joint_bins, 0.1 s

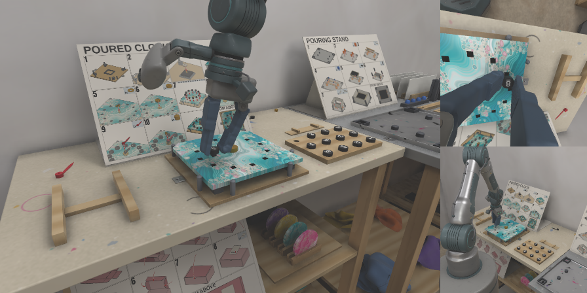R joints -8 38 109 23 25 23, 582 119 65, 13 19 -97, 55 81 23, 20. Torso joints 212. Base. Camera 253 497 280, 57 -72 -39, -79 -62 -2

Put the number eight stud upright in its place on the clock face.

128 130 128 130 126 126 0 128 128 128 128
